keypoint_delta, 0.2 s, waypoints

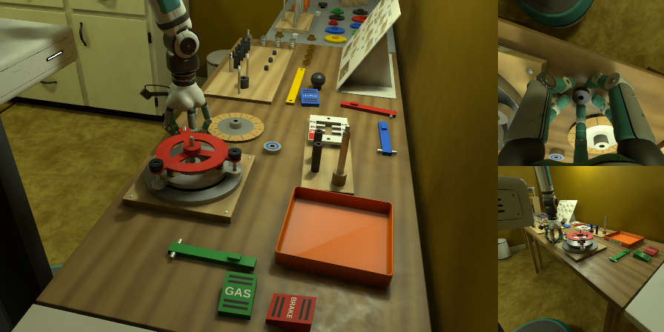R -151 598 1021, 0 100 0, 75 0 66, 40, tips 0 -29 147, 27 -9 146, 16 22 146, -17 22 147, -27 -9 146. Camera 613, 1 56 83, 100 -2 0

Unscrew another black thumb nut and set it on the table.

R500500500497500497503500503t500501500i501500500m500500500r500500500l499500500
